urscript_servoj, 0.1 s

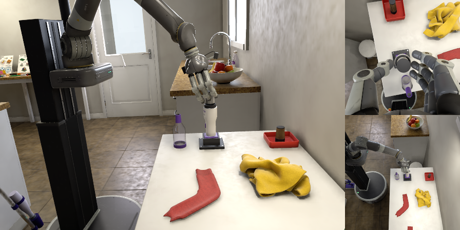R joints 38 40 41 109 127 -34 -32, 678 -63 234, 36 -6 -93, -10 -99 2, 44, tips 0 -35 176, 30 32 178, 0 33 178, -30 32 178. Torso joints 886. Camera 750 -1204 496, -20 94 -29, 98 18 -7
servoj([0.6614, 0.7066, 0.7201, 1.8963, 2.2139, -0.5849, -0.5544])
rq_move(182)
set_thumb([0.000, -0.035, 0.176])
set_index([0.030, 0.032, 0.178])
set_middle([0.000, 0.033, 0.178])
set_ring([-0.030, 0.032, 0.178])
set_torso([0.886])

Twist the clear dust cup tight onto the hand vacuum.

servoj([0.6815, 0.6895, 0.7464, 1.8966, 2.2478, -0.6062, -0.5755])
rq_move(163)
set_thumb([0.000, -0.043, 0.176])
set_index([0.030, 0.040, 0.178])
set_middle([0.000, 0.041, 0.178])
set_ring([-0.030, 0.040, 0.178])
